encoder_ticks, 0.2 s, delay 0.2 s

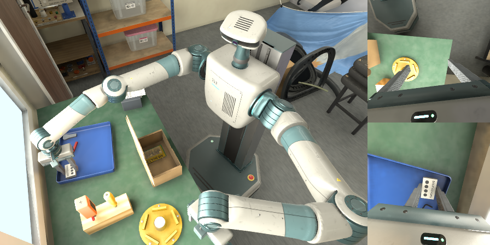R joints 93 12 -119 24 -62 81 -62, 835 -267 819, 0 1 -100, 95 -31 0, 44. L joints 115 58 -101 104 -75 97 -134, 565 370 1000, 0 0 -100, 0 100 0, 128. Torso joints 593. Base. Camera 728 472 1815, -38 -49 -78, -78 63 -1
3108,2180,693,2324,1340,2974,1337,44,3357,2706,901,3227,1198,3151,518,128,593,0,0,2048

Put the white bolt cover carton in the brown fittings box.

3114,2191,692,2349,1338,2968,1349,41,3358,2706,901,3227,1198,3152,518,128,593,0,0,2048
